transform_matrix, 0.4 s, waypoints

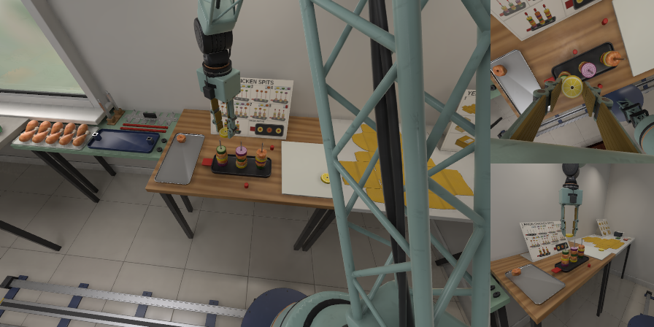R 663 365 240, 0 -2 -100, -53 -85 2, 50. Camera 55 218 786, 62 7 -78, 11 -99 0
matrix: 0.846 -0.534 -0.002 0.663 -0.534 -0.846 -0.018 0.365 0.008 0.016 -1.000 0.240; gripper: 0.050

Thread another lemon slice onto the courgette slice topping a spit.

matrix: 0.846 -0.534 0.002 0.663 -0.534 -0.846 0.002 0.392 0.001 -0.003 -1.000 0.218; gripper: 0.047
